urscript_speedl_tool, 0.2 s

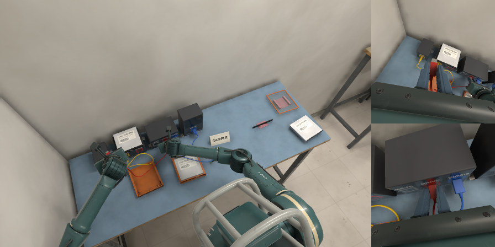R -145 1143 637, -25 78 58, 92 0 39, 16. L -339 873 432, -41 71 58, 82 0 57, 16. Base. Camera 1196, -3 83 55, 100 4 0

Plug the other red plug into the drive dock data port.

speedl(in_tool([-0.002, 0.002, -0.002, 0.00, -0.01, -0.01]), a=5) # right
rq_move(184) # right
speedl(in_tool([0.000, 0.000, 0.000, 0.00, 0.00, 0.00]), a=5) # left
rq_move(255) # left
set_base([0.000, 0.000, 0.00])
